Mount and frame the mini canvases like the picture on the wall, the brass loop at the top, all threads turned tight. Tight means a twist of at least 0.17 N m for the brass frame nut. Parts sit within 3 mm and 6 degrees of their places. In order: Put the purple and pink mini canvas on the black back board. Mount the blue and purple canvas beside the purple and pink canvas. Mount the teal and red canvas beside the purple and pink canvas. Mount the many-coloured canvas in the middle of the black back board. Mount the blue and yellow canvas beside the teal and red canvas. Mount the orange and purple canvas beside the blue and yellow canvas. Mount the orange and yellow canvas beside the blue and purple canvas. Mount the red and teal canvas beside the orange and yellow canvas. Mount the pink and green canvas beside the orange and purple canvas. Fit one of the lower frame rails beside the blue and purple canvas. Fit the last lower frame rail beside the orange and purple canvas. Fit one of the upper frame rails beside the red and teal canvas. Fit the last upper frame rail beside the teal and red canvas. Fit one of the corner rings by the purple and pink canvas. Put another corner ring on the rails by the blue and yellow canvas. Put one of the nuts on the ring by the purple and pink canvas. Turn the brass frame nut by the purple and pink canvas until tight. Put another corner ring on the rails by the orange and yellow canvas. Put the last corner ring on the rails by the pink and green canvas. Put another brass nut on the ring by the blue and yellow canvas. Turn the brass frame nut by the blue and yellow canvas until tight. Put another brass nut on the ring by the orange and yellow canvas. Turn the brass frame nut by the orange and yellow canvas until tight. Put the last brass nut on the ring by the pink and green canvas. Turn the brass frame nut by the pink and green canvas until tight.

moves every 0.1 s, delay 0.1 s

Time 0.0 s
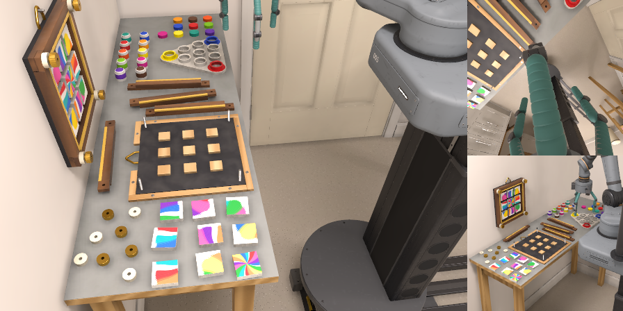C543 R513612487500600501487499599128e552496474

hold
R500502500
R500507500e500507500
R500513500e501514500
R500518500e501519500
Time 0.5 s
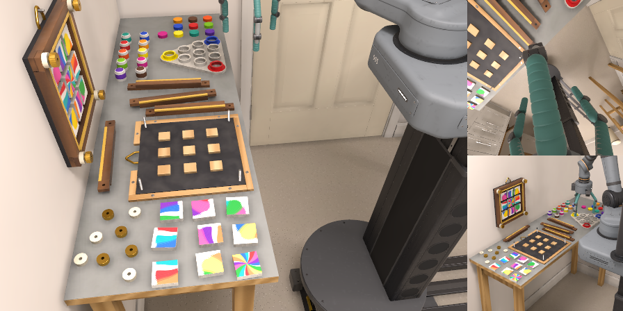C543 R513615487500600501488500599128e552499474

R499523500e498521500
R500527500e496523501
R500524500e498522501
R500520500e500520500
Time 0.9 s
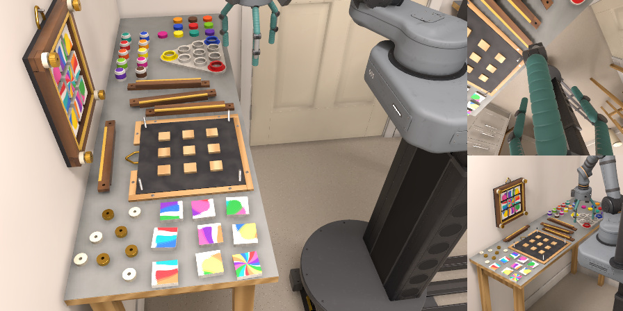C543 R513626487500600500488500599128e551509474

R500519500e501520500
R500520499e501520500
R500520500e500520500
R500520501e500520500
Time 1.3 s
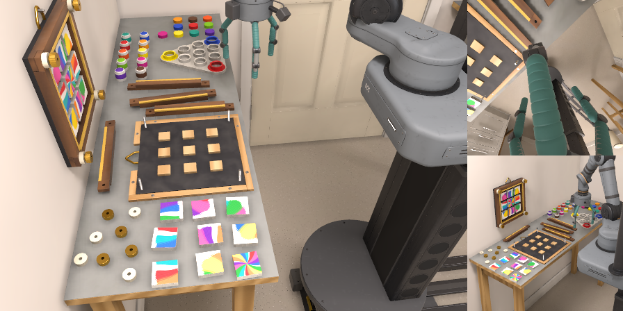C543 R513635487500600501487499599128e551518474

R500519500e501520499
R500520499e501520499
R500521500e500521500
R500520500e500521500
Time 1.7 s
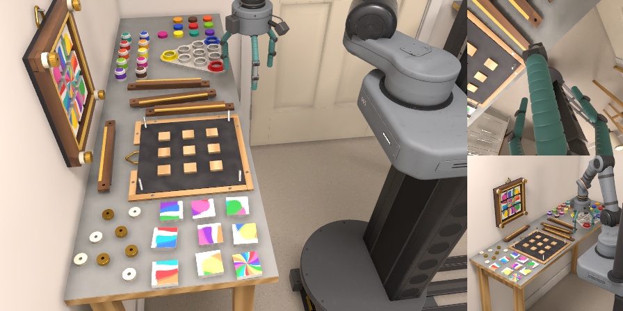C543 R513644487500600501487499599128e551527474

R500518500e502520499
R500513500e505518499
R501507500e503510499
hold
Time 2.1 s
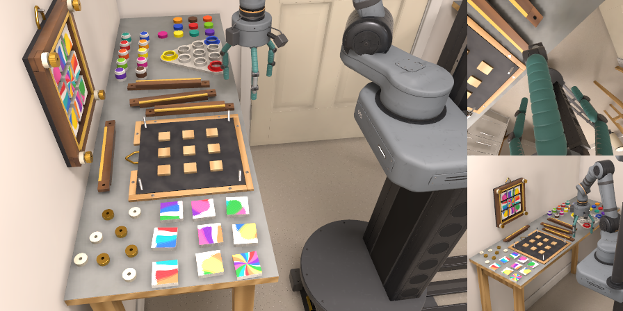C543 R513650487500600501487499599128e552534473

hold
hold
hold
R499500497500501500494
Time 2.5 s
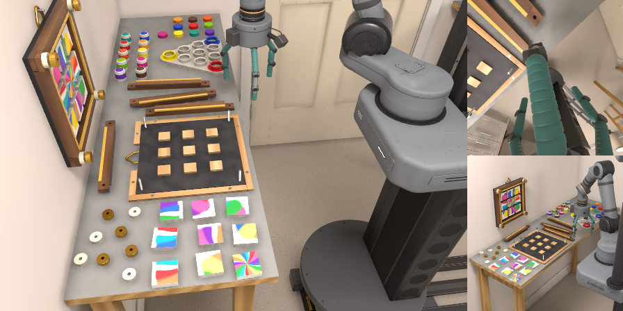C543 R513650487500600501487500599128e552534473

R495498483500504500500
R490497466500507500486
R486498451500510500500
R483499443500512500488
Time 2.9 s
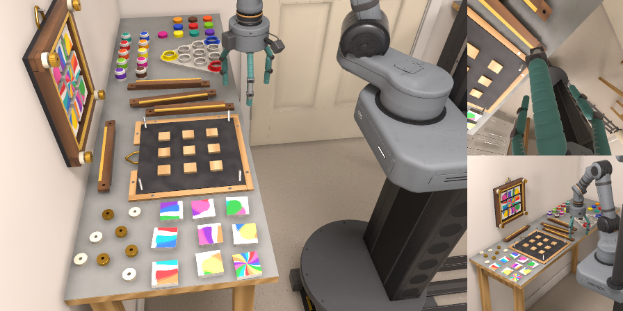C543 R509649474500600501498499600114e550533466

R483500440500513500500
R483501440500513499487
R483500440499513500500
R483500440499513500487
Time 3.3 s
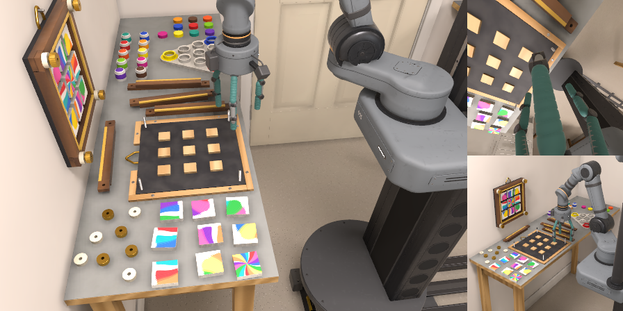C543 R501649448500600501518499598098e542533451

R484500440499513500500
R483500440499513500487
R483500440500513500500
R483500441500513500487
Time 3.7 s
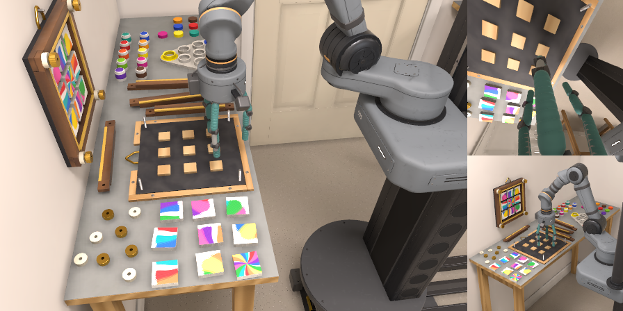C543 R493649421501600501537498593081e534535435

R483500440499514501500
R483502441499513501490
R485510448499511501500
R487519457499509501500e482519471
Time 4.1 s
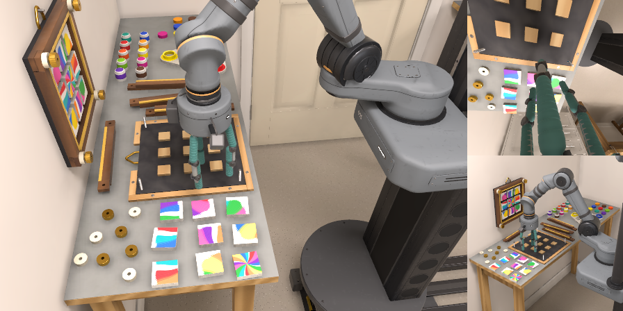C543 R485652394501600501556499583068e527540418

R492527474500506500500
R497530491
R499520499499500501500
hold
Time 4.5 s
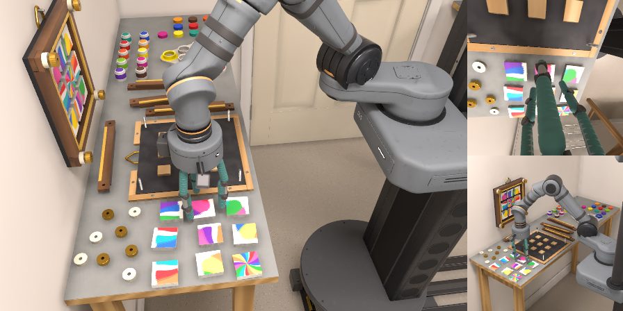C543 R484661389501600501559498581068e520547411

R500500501499500501500
hold
hold
R498501500
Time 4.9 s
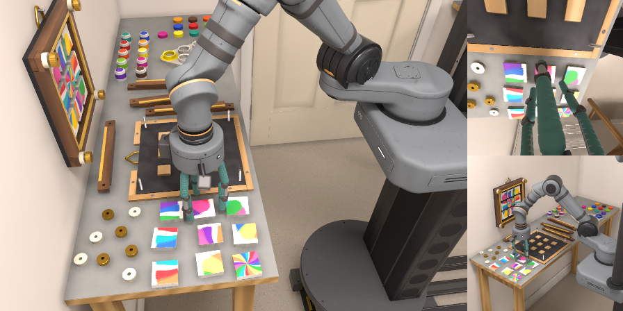C543 R484661389501600501559499581068e520547411

R497503501499500501500
R497505500
R499506500
R500508500
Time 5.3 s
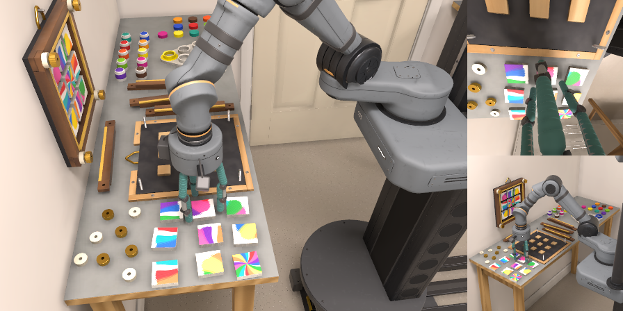C543 R483663389500600500559500581068e519548411

R500509501
R500507501
R500504500
hold
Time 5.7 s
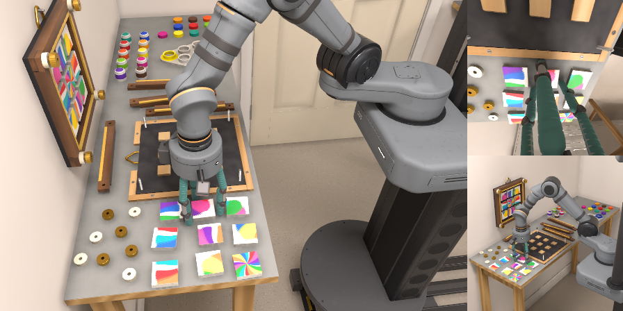C543 R483666389500600500559500581068e518550410

R500501500
R500500500500500500483
R500500500
R500501500
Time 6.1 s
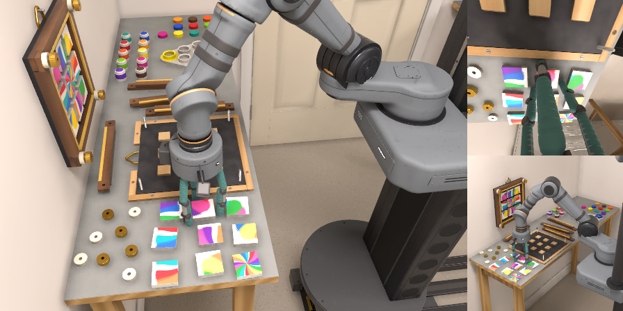C543 R483666389500600500559500581061e518550410

hold
hold
hold
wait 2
R499486501500501500500
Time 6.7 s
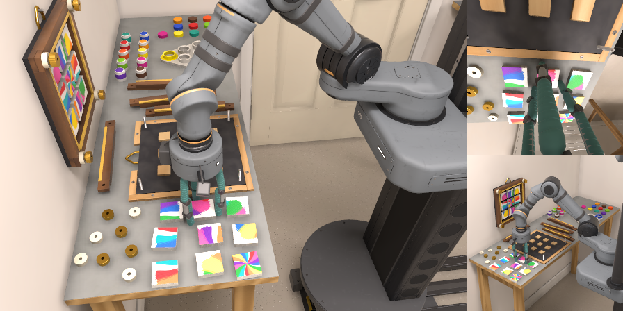C543 R483666389500600500559500581059e518550410

R496473504500506500500
R488475514500521500500
R480487525501537499500
R474495530500544499500
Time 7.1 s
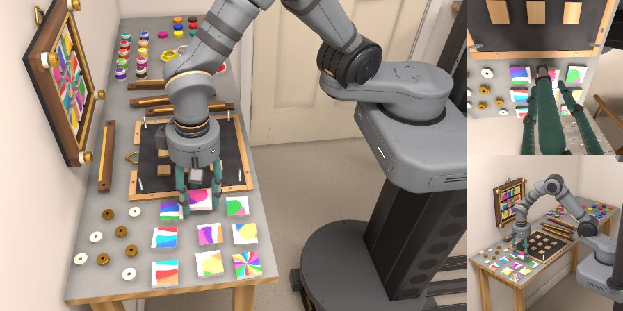C543 R479658393499600500575501566059e519546415

R472499531500546500500
R473500531501546501500
R474500530501546501500
R474500530501546501500
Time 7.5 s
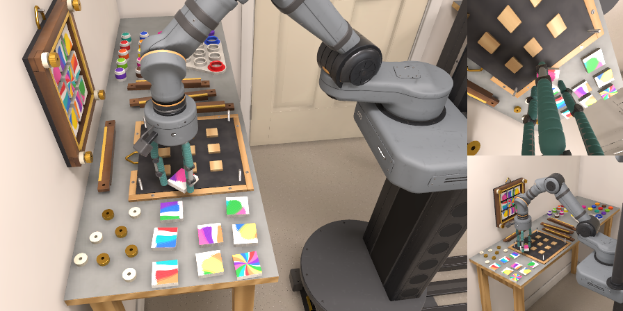C543 R468657407500600500600500501059e513549422

R474501530501544501500
R479507524500536501500
R485512517500525501500
R492509509501513501500
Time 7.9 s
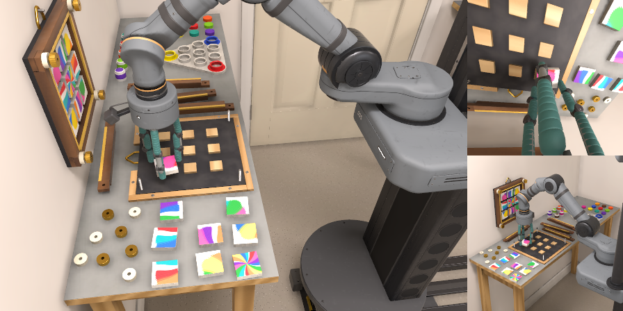C543 R458659419500600500583500444059e507554427

hold
hold
hold
R500501500
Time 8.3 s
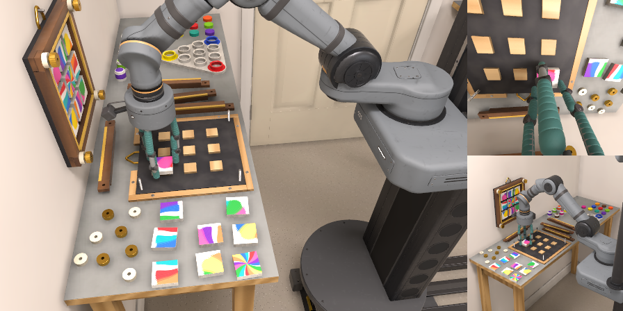C543 R457660420499600501579502439059e507555427

R501502500
R502504500
R501504500
R501504500
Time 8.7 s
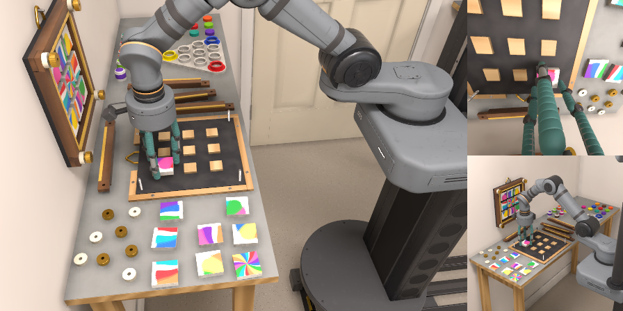C543 R457662420499600501579501439059e507555427

R500504500
R500504500
R500504500
R500504500
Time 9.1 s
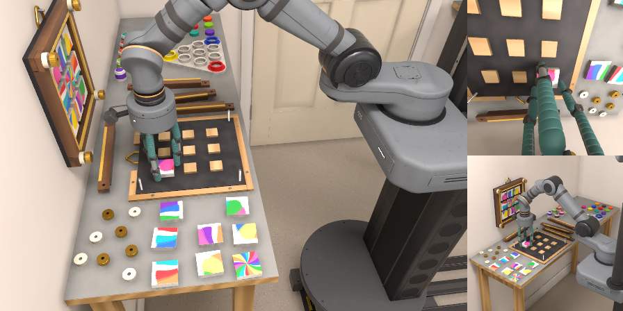C543 R457663420499600501579501439059e506556426

R500502500
hold
R500500500
hold
R500500500500500500510
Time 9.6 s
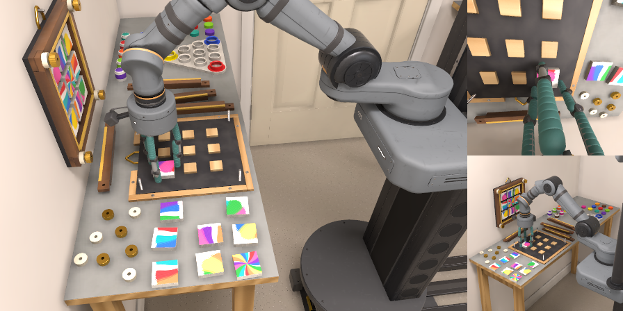C543 R457664420499600501579501439059e506556427

R500500500500500500505
hold
hold
hold
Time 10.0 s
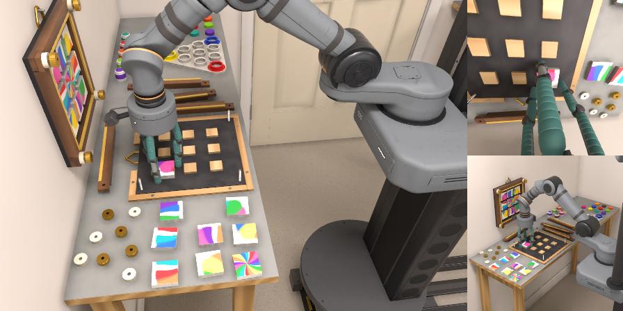C543 R457664420499600501579501439064e506556427

hold
R500487499
R501473496500498500500
R505470485500492500500
R510476471500486500500
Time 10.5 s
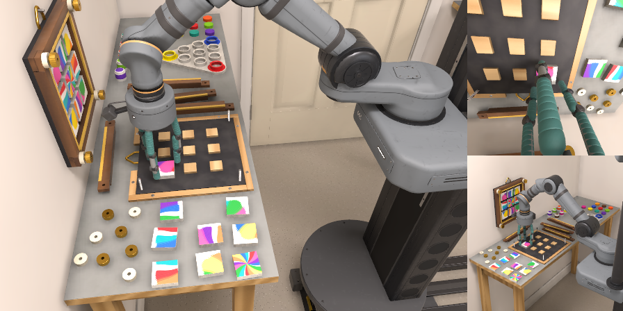C543 R458657419499600501581502441064e509552425

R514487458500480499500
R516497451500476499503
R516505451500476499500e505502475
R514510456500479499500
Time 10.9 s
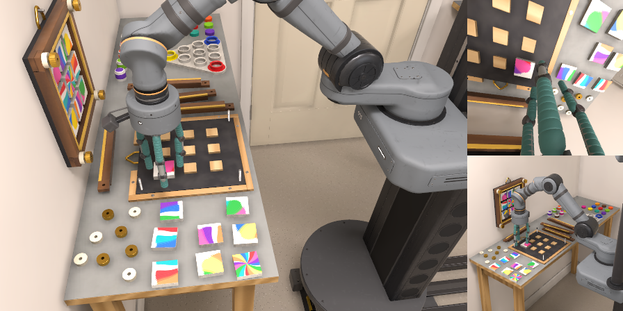C543 R464652400499600501595501469066e513550415

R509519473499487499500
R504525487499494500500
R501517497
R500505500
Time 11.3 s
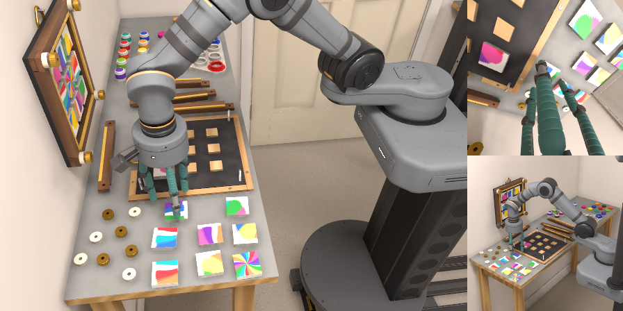C543 R467660390500600501599500486067e512553409

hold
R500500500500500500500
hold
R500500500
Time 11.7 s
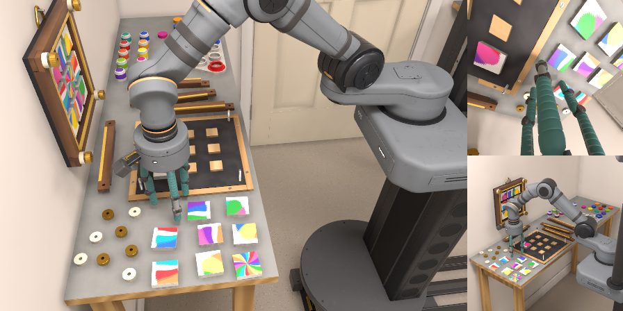C543 R467661390500600500599500486067e512553409

R501498501500501500500
R505490501500505500500
R511483500500512500497
R522487499500526500500
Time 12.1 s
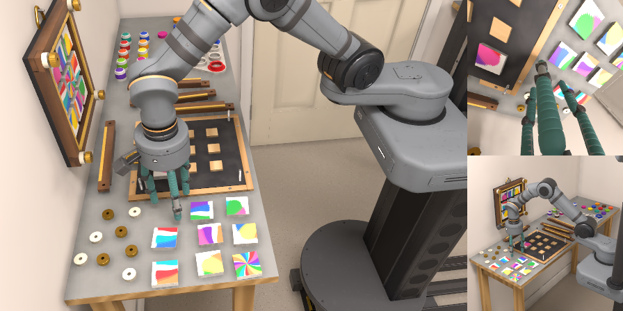C543 R468658390500600500598501480067e515550410

R532497500500536499496
R528510500500532499500
R519517500500522500500
R509513500500511500500
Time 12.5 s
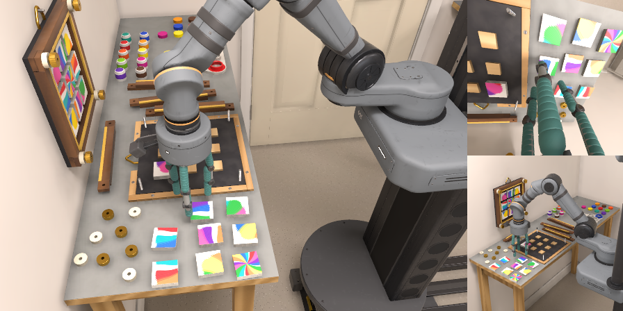C543 R480660390499600500578500437063e520546409

R503504500
hold
R500500500500500499500
hold
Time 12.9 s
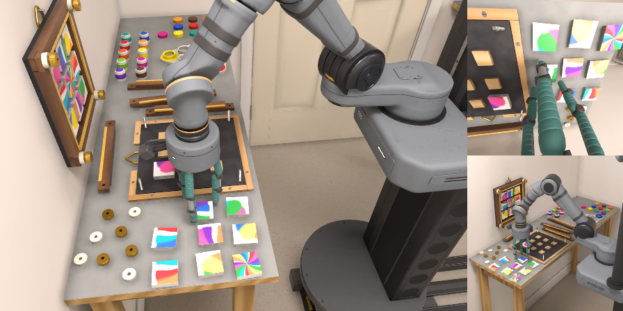C543 R481661390499600500576500435063e520546409

hold
R499504500
R499509500501501501500
R499512500
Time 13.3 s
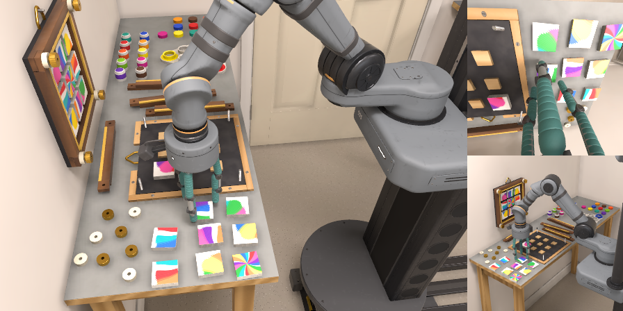C543 R481662390500600500576500435063e519547408

R500512500500500500500
R500508500
R498508500500500500487
R497507499
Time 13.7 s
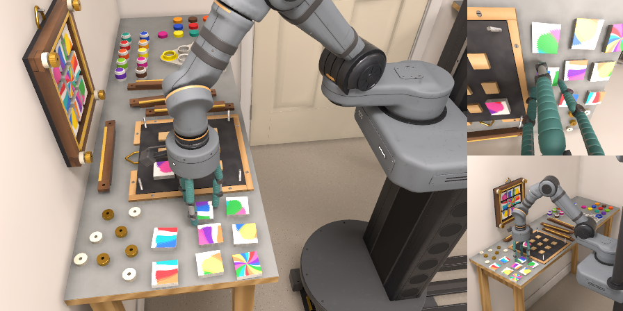C543 R482665390501600501575500434064e517548407

hold
R496506499
hold
hold
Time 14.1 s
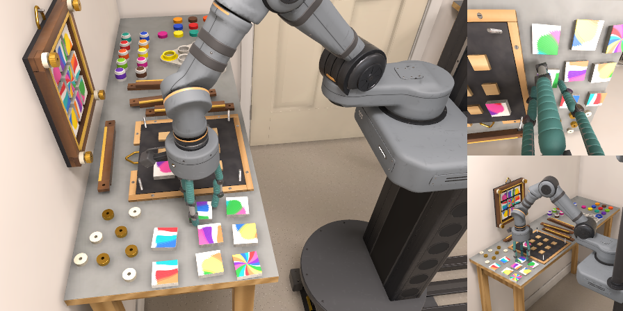C543 R482665390502600502575500434061e517549407

R497504499499499502510
R498501500
R499500500
R501498500
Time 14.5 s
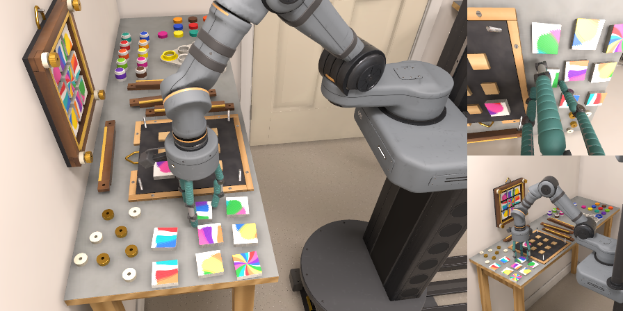C543 R481665390501600501576500435071e517548407

R501495500
R500492500499500501491
R499493500
R500495500500500500500
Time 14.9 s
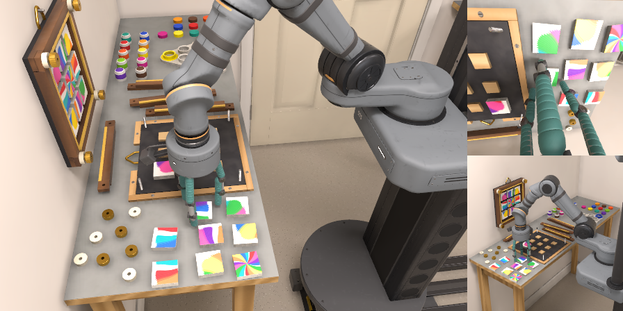C543 R482663390499600500576501435071e519546408

hold
hold
hold
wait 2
R499504499500501500503
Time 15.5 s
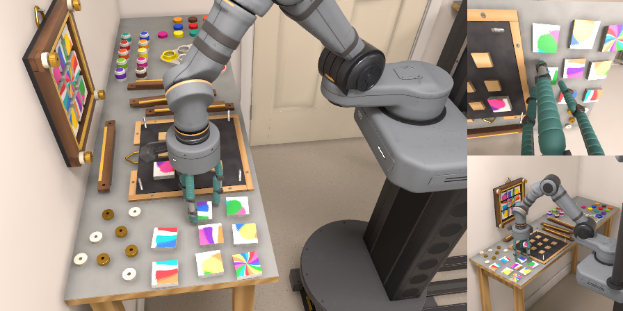C543 R482662390500600500576501435064e519546408

R499507499500502500500
R499508499
R500508500
R500506500
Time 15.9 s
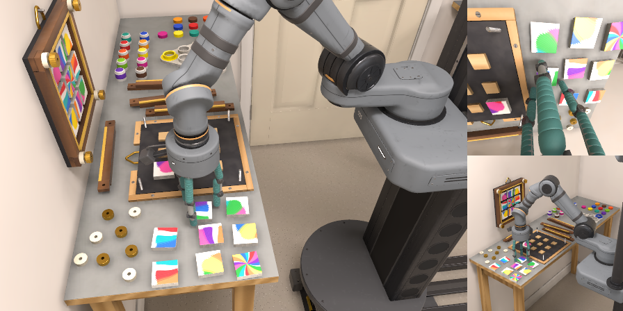C543 R481665389500600500574500433067e517548407

R500504500
R500502500
hold
hold
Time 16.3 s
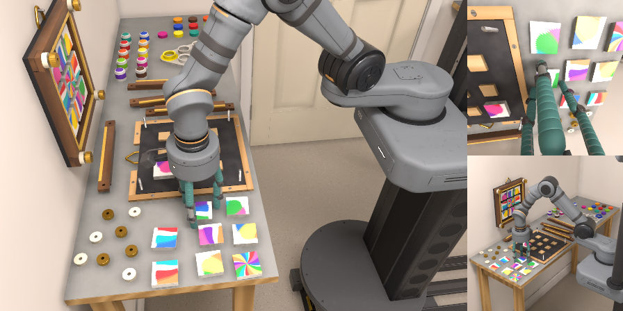C543 R481667389500600500574500433067e517549407

R500500500500500500484
hold
R500501500
hold
hold
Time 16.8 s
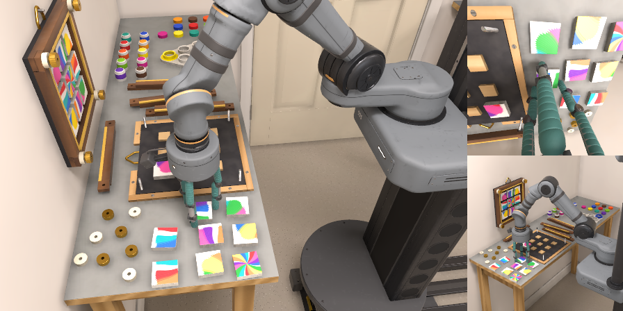C543 R481667389500600500574500433059e517549407

hold
hold
hold
R499485502500496500500
R498472505500490500500
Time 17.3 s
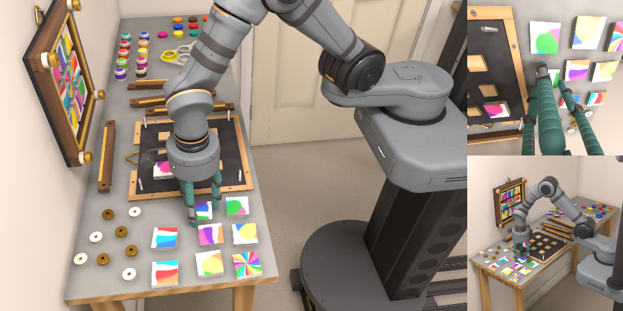C543 R481666390500600500575500434059e518547408

R494475512500476500500
R489488519500461500500
R486497523500453500500
R487499524500452500500
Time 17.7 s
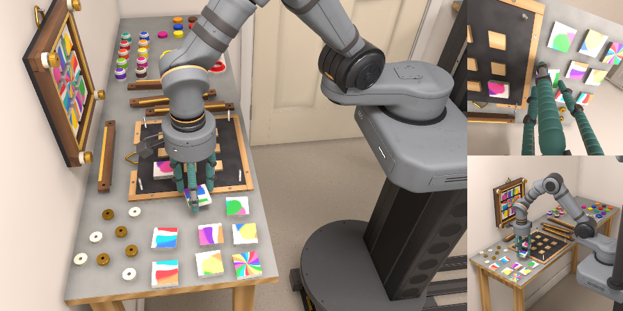C543 R478657396499600500596501472059e519545415

R488499524500452500500
R488500523500452500500
R487501523500452500500
R487500523500452500500
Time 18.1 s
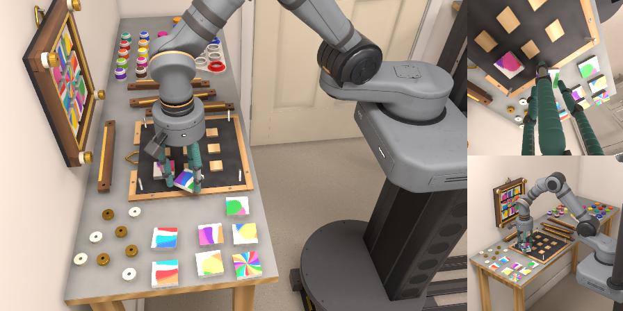C543 R472657407500600500586500552059e516547422

R487500524500452501500
R487500524500452501500
R487500523500451500500
R487500523500451500500
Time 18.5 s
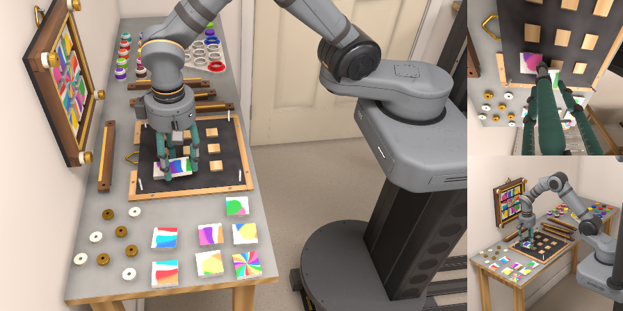C543 R467657417499600500538500593059e513549430

R487500523500452500500
R488500523500452501500
R487500523500451501500
R488501523501453501500
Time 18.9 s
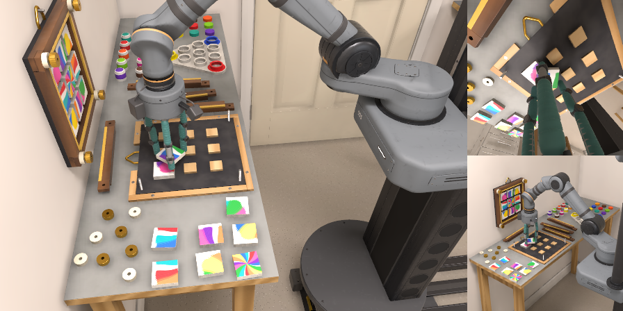C543 R461657427499600500466500594059e511552436

R490507519501461501500
R493512513500472500500
R495509507500485500500
hold
